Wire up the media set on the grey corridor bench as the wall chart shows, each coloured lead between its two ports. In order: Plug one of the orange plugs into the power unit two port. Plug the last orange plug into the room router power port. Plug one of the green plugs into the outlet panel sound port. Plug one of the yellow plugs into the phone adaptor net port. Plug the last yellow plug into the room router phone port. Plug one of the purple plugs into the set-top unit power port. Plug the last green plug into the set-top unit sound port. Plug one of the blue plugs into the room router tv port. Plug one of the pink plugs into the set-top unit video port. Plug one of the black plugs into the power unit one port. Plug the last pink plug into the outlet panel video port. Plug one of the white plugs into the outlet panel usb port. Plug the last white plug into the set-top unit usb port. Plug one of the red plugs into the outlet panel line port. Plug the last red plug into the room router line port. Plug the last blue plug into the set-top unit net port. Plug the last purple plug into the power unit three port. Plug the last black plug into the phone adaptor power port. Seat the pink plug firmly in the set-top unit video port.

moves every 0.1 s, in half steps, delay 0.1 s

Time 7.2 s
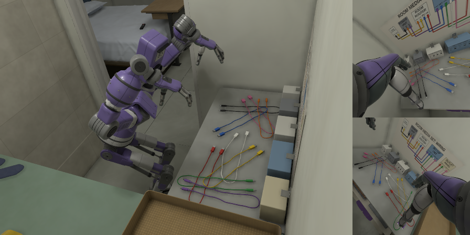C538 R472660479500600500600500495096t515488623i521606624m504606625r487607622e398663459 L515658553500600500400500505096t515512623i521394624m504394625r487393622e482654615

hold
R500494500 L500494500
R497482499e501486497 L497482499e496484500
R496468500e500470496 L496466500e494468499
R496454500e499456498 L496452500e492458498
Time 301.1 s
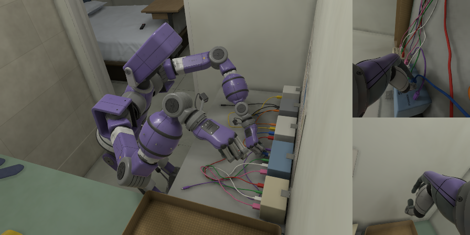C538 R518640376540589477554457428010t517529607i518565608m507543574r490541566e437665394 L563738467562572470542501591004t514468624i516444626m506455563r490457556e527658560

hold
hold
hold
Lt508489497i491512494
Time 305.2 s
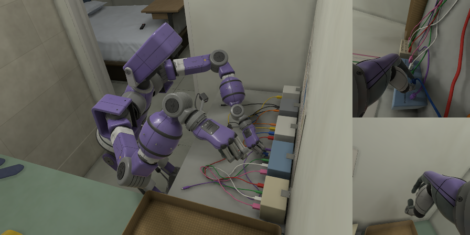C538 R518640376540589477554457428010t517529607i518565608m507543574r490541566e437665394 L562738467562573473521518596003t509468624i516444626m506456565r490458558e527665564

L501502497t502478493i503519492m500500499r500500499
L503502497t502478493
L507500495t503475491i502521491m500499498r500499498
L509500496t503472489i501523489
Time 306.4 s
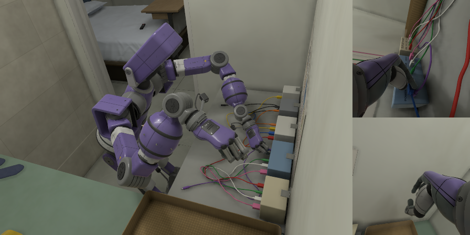C538 R518640376540589477554457428010t517529607i518565608m507543574r490541566e437665394 L566739466562573473521518596000t509441613i522478608m506453562r490457556e527667563

Lt505520511i494472516
Lt505517509i495476513m500502510
Lt505510505
Lt505508504
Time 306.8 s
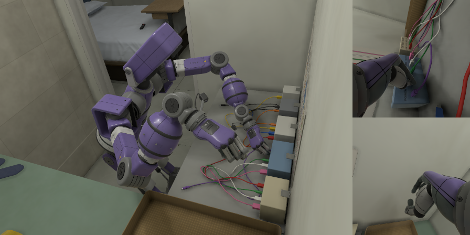C538 R518640376540589477554457428010t517529607i518565608m507543574r490541566e437665394 L567739466562573472521518596000t510450620i519463620m506456574r490460566e527667563

Lt506508504
Lt506511504i498489504
Lt506511505i498488504
Li499488503
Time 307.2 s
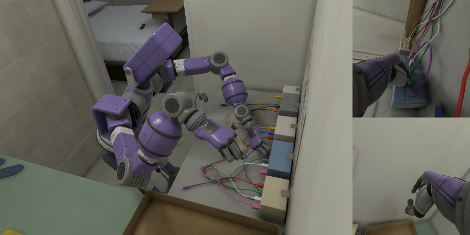C538 R518640376540589477554457428010t517529607i518565608m507543574r490541566e437665394 L567739466562573472521518596000t509449620i519461621m506456574r490460566e527667563

Lt506507504i500492503m500500498r500500498
Lt505507503m500500497r500500497
hold
Li501493503m500500497r500500497
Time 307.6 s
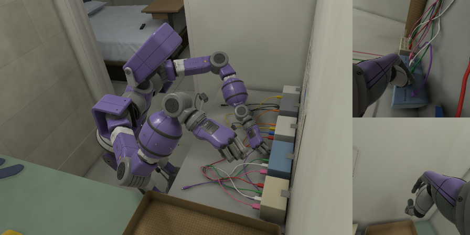C538 R518640376540589477554457428010t517529607i518565608m507543574r490541566e437665394 L567739466562573472521518596000t509449621i519461620m506456572r490460564e527667563

L500500500500500500500t504507502i501493503m500500497r500499498
Lt503507503r500499498
Lm500501498
Li502493503
Lt503505502
Lt502505501
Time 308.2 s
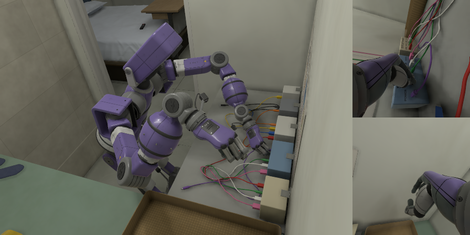C538 R518640376540589477554457428010t517529607i518565608m507543574r490541566e437665394 L566739466562573472521518596000t509452622i520458621m506456569r490459561e527667563

L496486506i501496502
L488462512i501497502
L484452513502494504500
L482460510505484511500
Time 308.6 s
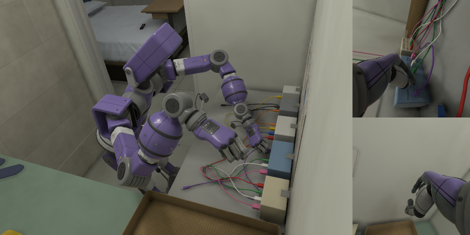C538 R518640376540589477554457428010t517529607i518565608m507543574r490541566e437665394 L565734467562573472521518596000t509454622i522455623m506456568r490459561e527660565

L485474506504474516500t501504502i500496502
L488482503505468517500t501511502i499489503m500500503r500501502
L490490502504468520500t501518502i498480502m500500505r500501504
L490488502504468520500t502518501i498480500m500500505r500501505e492464471
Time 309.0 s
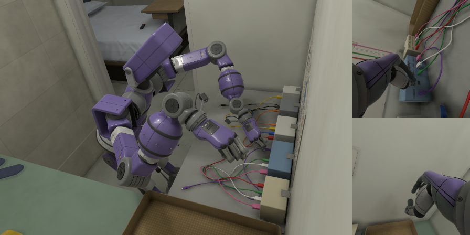C538 R518640376540589477554457428010t517529607i518565608m507543574r490541566e437665394 L562729469558581486501517599000t510460624i521449625m506456570r490459562e525648558

L491490504502468521500i498486500e494478481
L489490505502468521500t502506500i498493500e496488486
L491492504500466520500t502502500i498498500e499496492
L492490506498468520500e500500500
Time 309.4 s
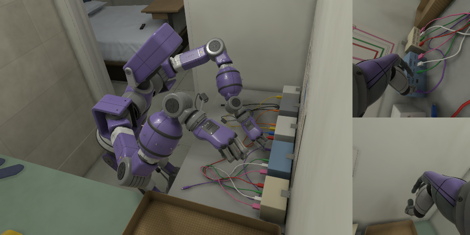C538 R518640376540589477554457428010t517529607i518565608m507543574r490541566e437665394 L560727470547588499476514596016t512475624i519432625m506456574r490460566e524645556

L493492509497468519500t502500500i498500500e502508506
L496492510497468519500e504514509
L496494510494468518500e505520513
L497496512493468518500i499500500e504518516
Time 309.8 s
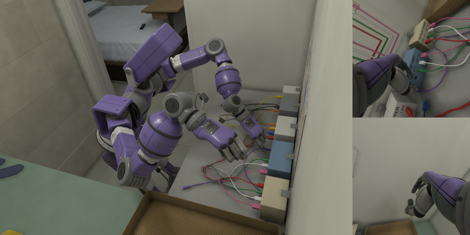C538 R518640376540589477554457428010t517529607i518565608m507543574r490541566e437665394 L558726472533594506453511587016t514475624i517431625m506456574r490460566e525648558

L497496514493468518500e502510510
L500496515492468517500t501500500i499500500e501504506
L502494514489468515500e500502511
L500496515489468515500e501506513
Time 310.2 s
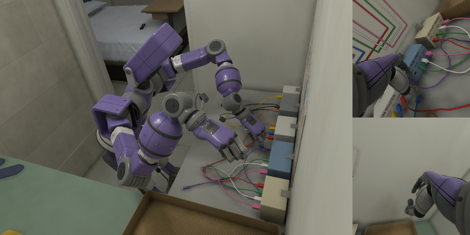C538 R518640376540589477554457428010t517529607i518565608m507543574r490541566e437665394 L557725475520598507433509573017t514475624i516431625m506456574r490460566e525650560

L498496516487468516500e500504511
L498498516487468514500
L500496515486468513500
L500496515486466513500
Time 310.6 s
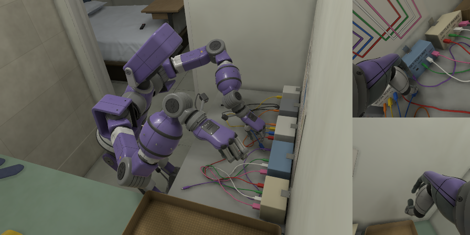C538 R518640376540589477554457428010t517529607i518565608m507543574r490541566e437665394 L556724478508600500417507555017t515475624i515431625m506456574r490460566e525651563

L501498517486468513500
L499498518485468511500
L499498518484468509500
L499498518484468509500e499506518
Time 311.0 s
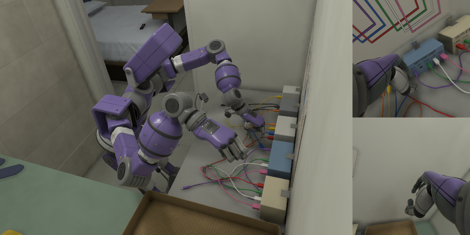C538 R518640376540589477554457428010t517529607i518565608m507543574r490541566e437665394 L556724481501600492407504536017t515475624i515431625m506456574r490460566e525653566

L498498516484468509500e498500516
L498500516483468507500
L498500516483468505500
L497500519482466503500
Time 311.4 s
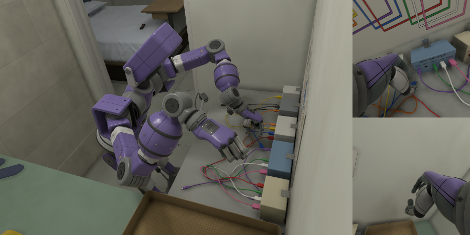C538 R518640376540589477554457428010t517529607i518565608m507543574r490541566e437665394 L555723484499598478401501510017t515475624i515431625m506456574r490460566e525655570

L499498513486474502500
L498500505
hold
L500500500
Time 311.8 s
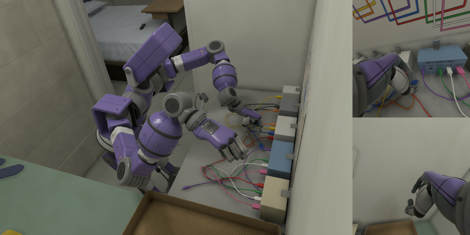C538 R518640376540589477554457428010t517529607i518565608m507543574r490541566e437665394 L555723486502596471400500496017t515475624i515431625m506456574r490460566e525656572

hold
Le501514502
L499500498e503550512
Le502574514
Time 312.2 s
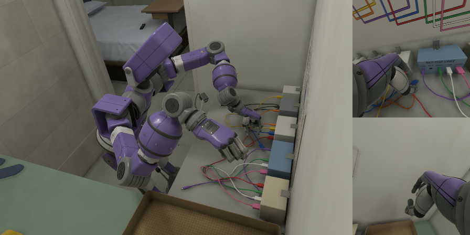C538 R518640376540589477554457428010t517529607i518565608m507543574r490541566e437665394 L555723486502596471400501496017t515475624i515431625m506456574r490460566e525660573

Le499584513
Le495580509
Le492584506
Le488580498
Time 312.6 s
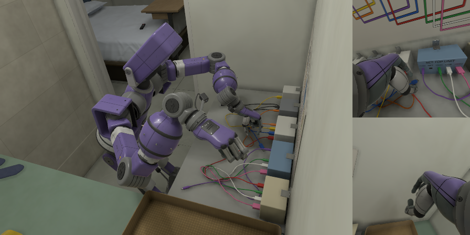C538 R518640376540589477554457428010t517529607i518565608m507543574r490541566e437665394 L555723486501596471400500496017t515475624i515431625m506456574r490460566e524677575

Le484582494
Le482582488
Le478580483
Le475580478
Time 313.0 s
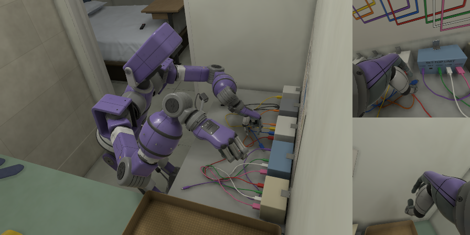C538 R518640376540589477554457428010t517529607i518565608m507543574r490541566e437665394 L555723486501596471400500496017t515475624i515431625m506456574r490460566e521694573

L500500500e470580471
Le465578465
Le460576458
Le458572453
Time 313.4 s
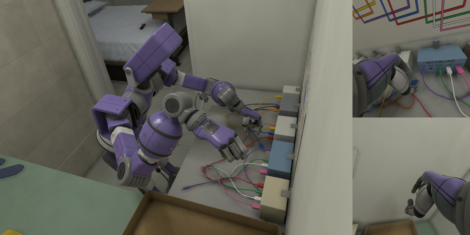C538 R518640376540589477554457428010t517529607i518565608m507543574r490541566e437665394 L555723486501596471400500496017t515475624i515431625m506456574r490460566e514709566

Le454568443
Le452562438
Le448556433
Le446548430
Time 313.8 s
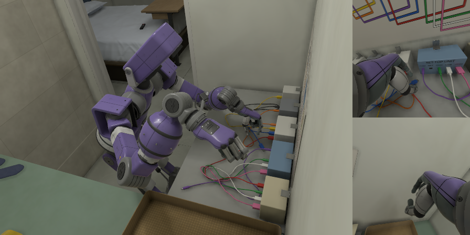C538 R518640376540589477554457428010t517529607i518565608m507543574r490541566e437665394 L555723486501596470400500496017t515475624i515431625m506456574r490460566e504723554

Le444540424
Le448528429
hold
hold
